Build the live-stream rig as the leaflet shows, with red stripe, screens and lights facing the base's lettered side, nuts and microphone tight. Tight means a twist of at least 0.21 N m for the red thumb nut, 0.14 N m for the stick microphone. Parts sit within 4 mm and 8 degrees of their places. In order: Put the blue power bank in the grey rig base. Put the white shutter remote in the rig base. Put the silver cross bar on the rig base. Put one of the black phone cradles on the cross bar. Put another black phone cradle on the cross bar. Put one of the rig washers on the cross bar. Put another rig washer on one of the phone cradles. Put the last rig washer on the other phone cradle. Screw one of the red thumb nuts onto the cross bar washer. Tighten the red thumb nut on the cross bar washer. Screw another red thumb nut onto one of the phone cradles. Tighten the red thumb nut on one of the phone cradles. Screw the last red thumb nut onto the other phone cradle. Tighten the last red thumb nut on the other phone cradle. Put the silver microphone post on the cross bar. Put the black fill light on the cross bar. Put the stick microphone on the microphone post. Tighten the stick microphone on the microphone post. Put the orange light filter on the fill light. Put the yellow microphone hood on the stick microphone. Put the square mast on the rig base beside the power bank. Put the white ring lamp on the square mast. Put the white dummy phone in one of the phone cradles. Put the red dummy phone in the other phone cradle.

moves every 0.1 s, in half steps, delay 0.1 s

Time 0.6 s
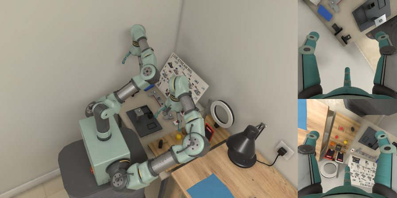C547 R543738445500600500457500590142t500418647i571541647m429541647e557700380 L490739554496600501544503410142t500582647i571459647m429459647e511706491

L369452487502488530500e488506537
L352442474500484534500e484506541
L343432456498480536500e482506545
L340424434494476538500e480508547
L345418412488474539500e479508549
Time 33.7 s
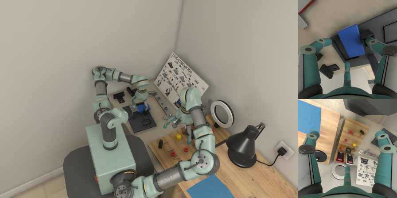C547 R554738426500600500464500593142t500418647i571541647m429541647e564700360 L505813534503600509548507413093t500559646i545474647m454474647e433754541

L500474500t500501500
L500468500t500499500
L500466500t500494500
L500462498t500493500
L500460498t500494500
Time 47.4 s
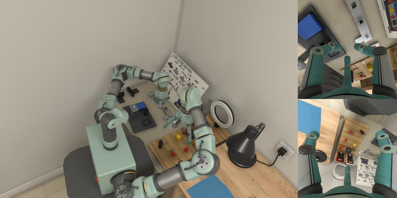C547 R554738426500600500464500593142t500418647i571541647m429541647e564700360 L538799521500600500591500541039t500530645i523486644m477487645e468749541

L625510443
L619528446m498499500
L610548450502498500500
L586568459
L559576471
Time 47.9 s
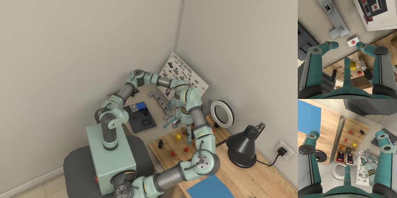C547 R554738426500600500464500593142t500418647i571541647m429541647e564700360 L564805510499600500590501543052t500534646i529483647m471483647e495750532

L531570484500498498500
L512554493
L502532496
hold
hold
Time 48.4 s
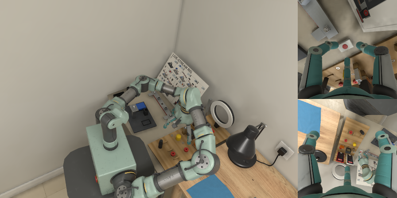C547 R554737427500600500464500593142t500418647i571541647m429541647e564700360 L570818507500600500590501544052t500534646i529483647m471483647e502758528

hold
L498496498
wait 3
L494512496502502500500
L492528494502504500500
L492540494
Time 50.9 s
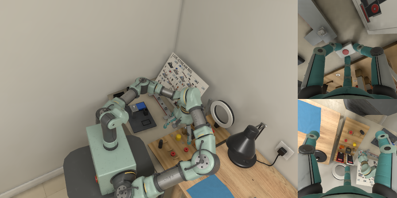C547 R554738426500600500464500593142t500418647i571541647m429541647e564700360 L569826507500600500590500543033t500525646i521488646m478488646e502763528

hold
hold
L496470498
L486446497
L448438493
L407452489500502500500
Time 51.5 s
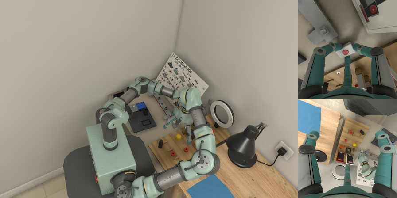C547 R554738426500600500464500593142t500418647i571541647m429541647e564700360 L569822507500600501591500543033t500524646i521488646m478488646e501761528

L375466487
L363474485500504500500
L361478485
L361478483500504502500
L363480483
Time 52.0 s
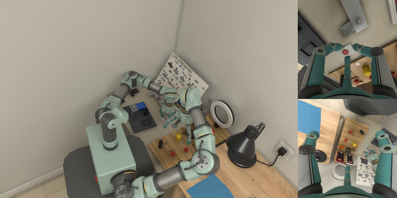C547 R554737427500600500464500593142t500418647i571541647m429541647e564700360 L545815505501600501591499541033t500524646i521488646m478488646e482757538

L365482483
L383496486498502502500
L405512489
L442528493
L472536495
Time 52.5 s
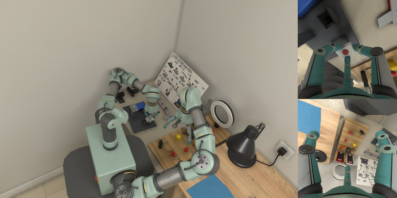C547 R554737426500600500464500593142t500418647i571541647m429541647e564700360 L519813502500600501592499539033t500524646i521488646m478488646e461757542

L492526496
hold
hold
hold
hold
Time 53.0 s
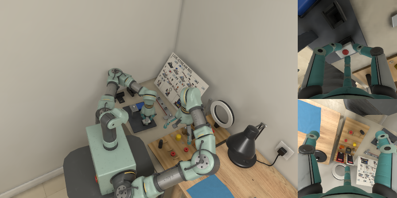C547 R554738426500600500464500593142t500418647i571541647m429541647e564700360 L515818502500600500592500539033t500524646i521488646m478488646e458759542

L500498498
hold
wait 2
L500504502502502498500
L500510508504502496500
L498512508504500496500
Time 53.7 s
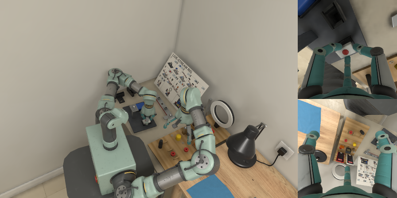C547 R554738426500600500464500593142t500418647i571541647m429541647e564700360 L515819502500600500592500539033t500524646i521488646m478488646e458759542

L498510504
L500506500
L500504498
Li486507494m513506494
hold
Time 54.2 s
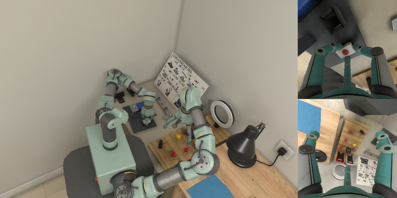C547 R554738426500600500464500593142t500418647i571541647m429541647e564700360 L515821503502600502592498539033t500524646i521488646m478488646e457760542

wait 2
L498500498
L498502498
hold
L500500498t500494497i489505495m510505496
Lt500498499i496502499m504502499
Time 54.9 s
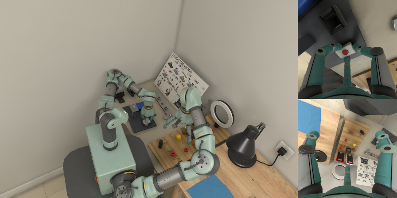C547 R554738426500600500464500593142t500418647i571541647m429541647e564700360 L515822503502600502592498539033t500524646i521488646m478487646e457760542

Lt500501500i501500500m499500500
Lt500502500i502499500m498499500
Lt500503500i502499500m497498500
Lt500504500i503498500m496498500
Lt500506501i505497500m494497501
hold
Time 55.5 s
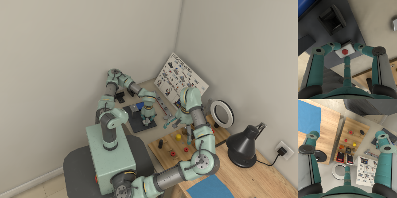C547 R554738426500600500464500593142t500418647i571541647m429541647e564700360 L516822503502600502592498539042t500529646i525486647m474485646e457760542

Lm498499500
Lt500502500
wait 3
L498470496
L498438496
L500400498
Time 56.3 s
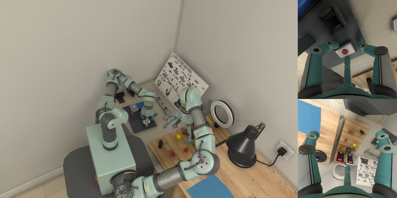C547 R554738426500600500464500593142t500418647i571541647m429541647e564700360 L515821503502600502592498539050t500533646i529483647m472484646e457760542

L500378498
L500374498
L500384496
L500406496
L500430496
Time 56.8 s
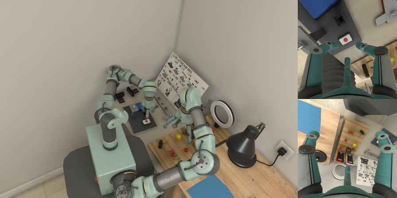C547 R554737426500600500464500593142t500418647i571541647m429541647e564700360 L515799503502600502592497539050t500533646i529483647m472484646e458751542

L498458498
L498478498
L498492498
hold
hold
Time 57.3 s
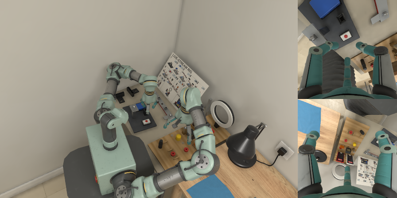C547 R554738426500600500464500593142t500418647i571541647m429541647e564700360 L515790503502600502592498539050t500533646i529483647m472484646e459747542

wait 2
Lt500502501i502499501m498498501
Lt500514504i512493504m487493504
Lt500531504i527484504m473484504
Lt500538501i536479500m464479500
Lt500531497i530483496m470483496
Lt500519496i518490495
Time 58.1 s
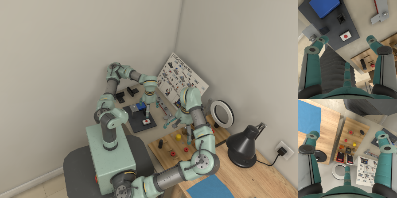C547 R554738426500600500464500593142t500418647i571541647m429541647e564700360 L515790503502600502592498539120t500568651i559466651m441466650e459747542

Lt500511497
Lm497498499
hold
L507502512t500487500i493504500m507504500
L522512535i490506500m510506500
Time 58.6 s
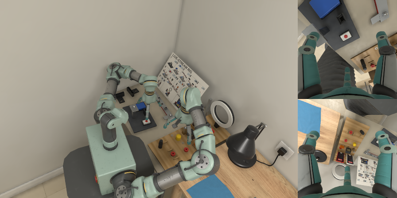C547 R554738426500600500464500593142t500418647i571541647m429541647e564700360 L515790503502600502592498539142t500583647i570459647m429459647e459747542

L537524564500498500500t500489499i490505499m510506499
L548532584498496500500t500493499i491505499m509505499
L555536595498494500500t500494500i490506500m510506500
L557538601t500495500i489506500m511506500e516508499
L559538601500496500500t500494500i489506500m511506500e526506499
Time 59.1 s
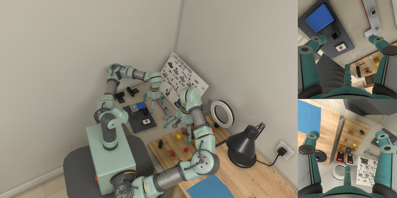C547 R554738427500600500464500593142t500418647i571541647m429541647e564700360 L525796519501600500591499541110t500565647i554469647m446469647e459749542

L557536601502496500500t500493500i490506500m511506500
L559536599502496502500t500492500i490506500m511506500
L557538597502496502500t500492500i490506496m511506496
L551542585500496500500t500491500i490506493m510506492
L540548566t500491500i495503496m505503495
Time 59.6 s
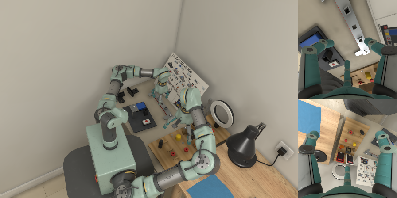C547 R554738426500600500464500593142t500418647i571541647m429541647e564700360 L537804540499600500590501544077t500554647i537478644m463479644e466751541

L524550543t500491499i497502496m503502496
L513546519502498500500t500488493
L502532506t500496499i496503498m504503498
L500516498t500490500i487507495m512507495
Lt500497497i500500499m499499500
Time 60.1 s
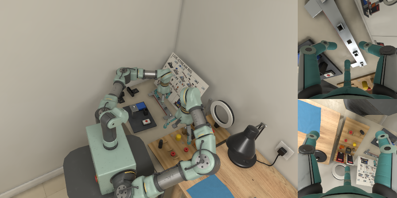C547 R554738426500600500464500593142t500418647i571541647m429541647e564700360 L542814548499600500589501545058t500541644i531482639m470483638e472755541

Lt500495497i497501499m503501499
Lt500492496i493504497m507504497
Lt500501497i504497501m496498501
Li507496502
hold
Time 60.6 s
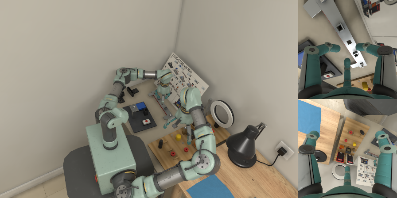C547 R554737426500600500464500593142t500418647i571541647m429541647e564700360 L542815548500600500589500545046t500533639i526485637m474485637e471755541

Li504498501
hold
hold
hold
hold
L496512496500502498500
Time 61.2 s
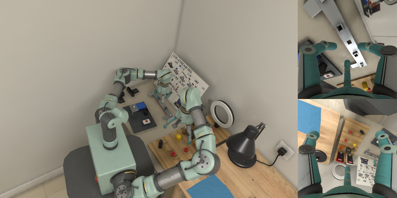C547 R554738426500600500464500593142t500418647i571541647m429541647e564700360 L542815548500600500589500545057t500537639i532481639m469482638e471755541

L496528494500504498500
L494540494
L496540496
L498540496
L500538496
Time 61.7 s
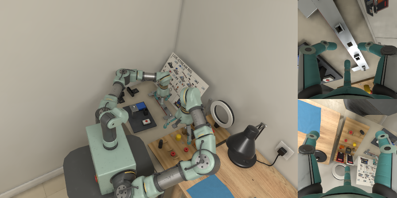C547 R554738426500600500464500593142t500418647i571541647m429541647e564700360 L541821547500600500590500544057t500537639i532481639m469482638e471758541

L500536496
L498532498
L498520498
Lt500498498i497502496m502501496
L500502498i498501499m501501499
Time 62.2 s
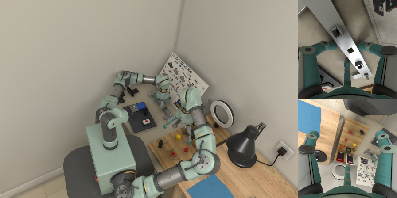C547 R554738426500600500464500593142t500418647i571541647m429541647e564700360 L541829547500600500590500544057t500537639i532481639m469482638e471762540

L500504498t500496498i495503499m505503499
L500506498t500497496i497502496m503502496
L498508496i499501498m499499500
Lt500499501i499501500m501501500
Lt500497502i496503500m504503500
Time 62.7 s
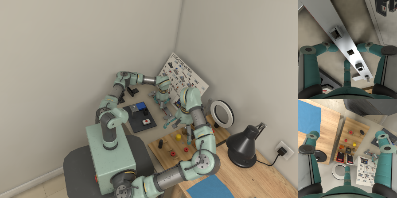C547 R554737426500600500464500593142t500418647i571541647m429541647e564700360 L541830547501600500590500544050t500534634i528483634m472483635e471763540

Lt500494501i493505499m507505499
Lm506505498
Lt500493497i495505496m505505496
Lt500491495i491506493m509507493
Lt500489494
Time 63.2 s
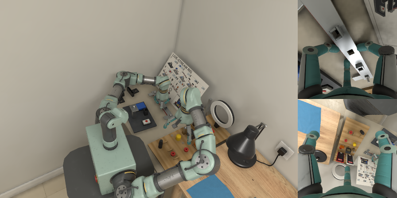C547 R554738426500600500464500593142t500418647i571541647m429541647e564700360 L542830547501600500590499544044t500533636i524485635m476485635e471763540

L496502496500500502500i494506495m507506495
hold
hold
Lt500491497i497507497m503506497
L498484498
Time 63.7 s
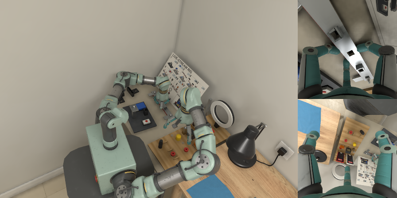C547 R554737426500600500464500593142t500418647i571541647m429541647e564700360 L541831547501600500590499544040t500532633i521484632m479485632e471763540

L498458496
L493426488500502500500
L483394475
L472378459500504500500
L465372450500506500500
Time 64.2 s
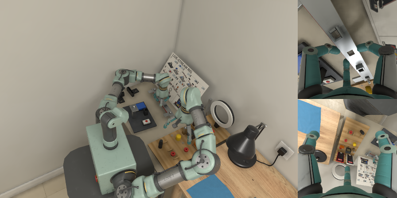C547 R554738427500600500464500593142t500418647i571541647m429541647e564700360 L540819545501600500590499543040t500533634i521485632m479485631e469759541

L463372448500506502500t500490496i497507498m502507498
L461374446500506502500
L461374446498506502500
L461374446498506500500
L463378448498506500500
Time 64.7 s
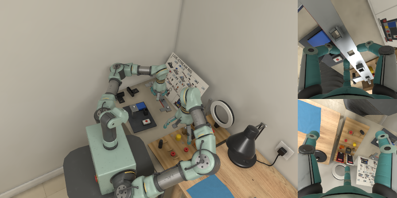C547 R554738426500600500464500593142t500418647i571541647m429541647e564700360 L532793535500600500592500539040t500533634i521485632m479485632e463748542

L465388452500506500500
L470404458500506502500
L476422465i498508497m502507498
L485444475
L491468486
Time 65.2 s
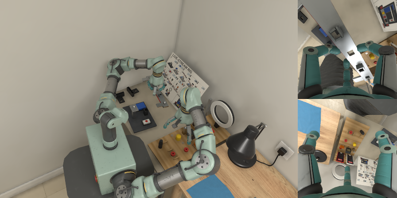C547 R554737426500600500464500593142t500418647i571541647m429541647e564700360 L525773526500600500594500535040t500533634i521485632m479485632e461738541

hold
hold
hold
hold
B499499504
B498497516
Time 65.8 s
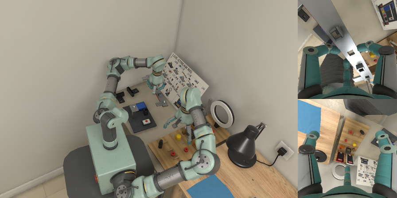C547 R554738427500600500464500593142t500418647i571541647m429541647e564700360 L525770525499600500594501535040t500533634i521485632m479486632e461736540

B495493534
Lt500489495i499508498m501507499 B493490550
B491487561
B491486567
Li495505496m506505496 B491485567
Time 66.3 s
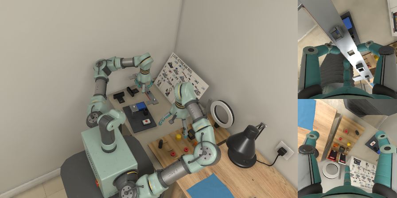C547 R547737435500600500450500586142t500418647i571541647m429541647e567700369 L502770528499600500587501550041t500533634i522486632m479486633e440736534

L502496496 B492487562
B493489552
B495492538
B497496521
hold
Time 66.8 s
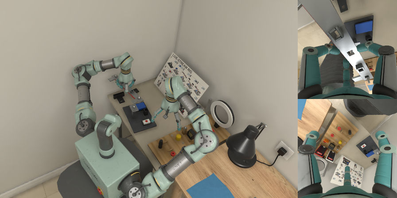C547 R537737443500600500434500575142t500418647i571541647m429541647e570700384 L476770526500600500576501565040t500533634i521485632m480485632e412736519

hold
hold
hold
hold
L519514475500512500500
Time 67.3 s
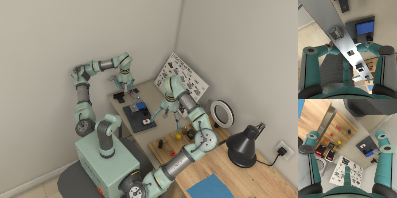C547 R537738444500600500434500575142t500418647i571541647m429541647e570700385 L476771526499600500576501565040t500533634i521485631m480485632e410736518

L538536458500526498500
L557558439500540498500
L565566432502544498500
L557570439502538498500
L543568452500528498500
